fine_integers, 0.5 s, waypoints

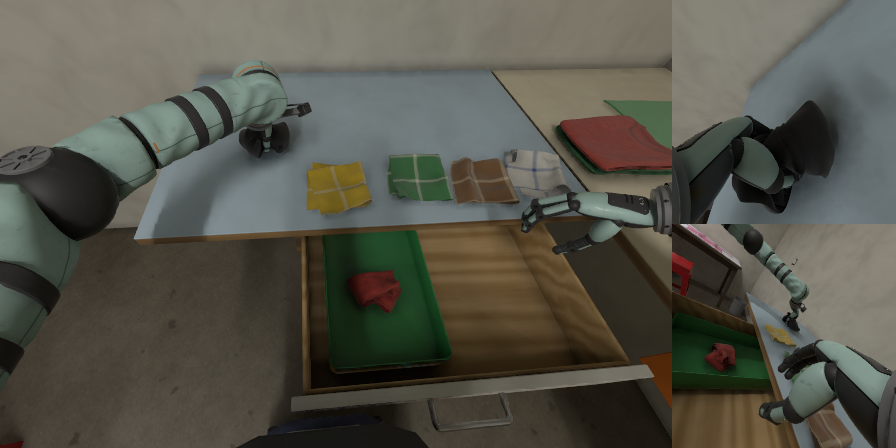R 425 -354 218, 3 31 -95, 63 73 26, 44, tips 12 11 105, 18 67 105, 4 68 105. L 750 104 150, 1 0 -100, -89 -45 -1, 14, tips 13 -26 103, 17 -51 105, 4 -55 105. Base. Head -5 38. Camera 227 -9 566, 57 -7 -82, -8 -100 2
42530,-35406,21839,-10167,-28552,-4741,4352,1246,1150,10469,1821,6746,10523,378,6778,10516,74955,10394,14969,-26679,16450,-67,1424,1312,-2583,10344,1720,-5081,10490,383,-5452,10451,0,0,0,-870,6644

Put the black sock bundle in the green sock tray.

42517,-35417,21832,-10167,-28549,-4740,4345,1257,1159,10468,1817,6767,10525,379,6793,10517,74112,9999,18207,-26669,16456,-55,0,1400,-3370,10144,1718,-4389,10290,384,-5314,10405,-16,4,2,-878,6645
